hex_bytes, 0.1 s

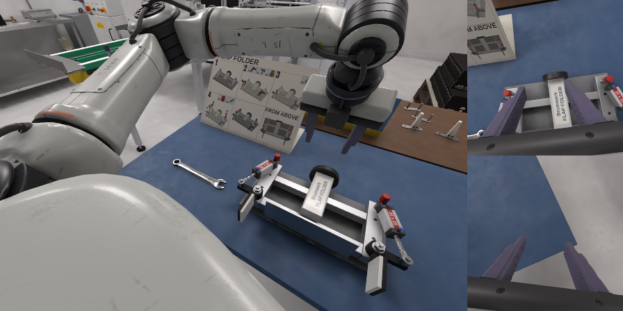R 506 339 -89, 30 92 24, 45 8 -89, 70. L 216 278 354, 23 90 37, 85 0 -53, 70. Base. Camera 482, 0 67 74, 100 0 0

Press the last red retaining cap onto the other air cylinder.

done
